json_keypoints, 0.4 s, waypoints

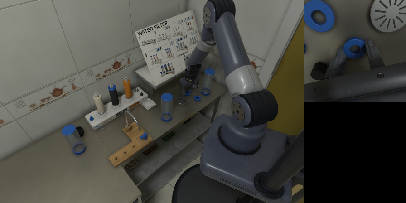R 384 -333 793, 8 -7 -99, 62 79 0, 38. Base. Camera 141 544 1614, 35 -62 -71, -89 -46 -3
{"arm": {"points": [373.6, -324.9, 912.4, 366.0, -356.0, 793.2, 401.5, -310.5, 793.0]}, "base": [0.0, 0.0, 0.000]}

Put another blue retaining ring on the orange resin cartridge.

{"arm": {"points": [407.2, -224.9, 1027.7, 405.0, -252.6, 908.4, 431.8, -211.4, 908.4]}}
